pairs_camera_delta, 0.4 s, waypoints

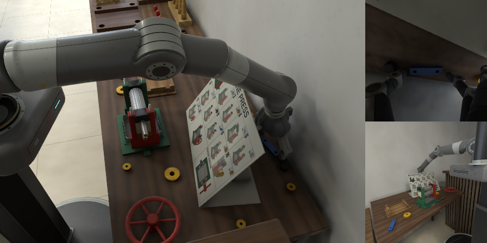R 313 74 1047, 18 60 78, -41 -68 61, 97, tips 0 -62 176, 30 125 157, 0 59 178, -30 125 157. Base. Camera 845, 0 -69 -73

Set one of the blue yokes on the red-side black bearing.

position x=-1 y=+4 z=+7 rotation rx=+0.0 ry=+0.0 rz=-0.1 grip=+1 thumb thumb_x=+0 thumb_y=+0 thumb_z=+0 index index_x=+0 index_y=-1 index_z=+0 middle middle_x=+0 middle_y=+0 middle_z=+0 ring ring_x=+0 ring_y=+0 ring_z=+0 | base forward=+0 left=+0 turn_left=+0.0
